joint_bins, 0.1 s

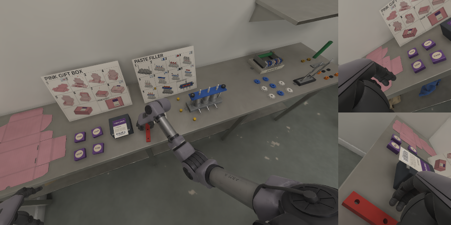R joints 30 -7 73 26 -85 -59, 588 -121 35, 0 0 -100, 45 89 0, 37, tips 15 21 124, 23 73 125, 5 73 125, -11 40 66, -27 37 60. L joints 2 39 134 31 -92 26, 443 359 216, 0 0 -100, -100 0 0, 96, tips 15 12 123, 26 -105 124, 5 -106 125, -16 -106 122, -40 -102 103. Torso joints 526. Base. Head -34 58. Camera 217 -38 775, 44 -30 -85, -56 -83 0

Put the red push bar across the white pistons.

127 128 125 128 131 126 99 128 128 128 128 128 128 128 128 128 128 128 128 128 128 128 128 129 128 128 128 128 255 128 128 128 128 128 128 128 128 128 128 128 128 128 128 128 128 128 128 128 128 128
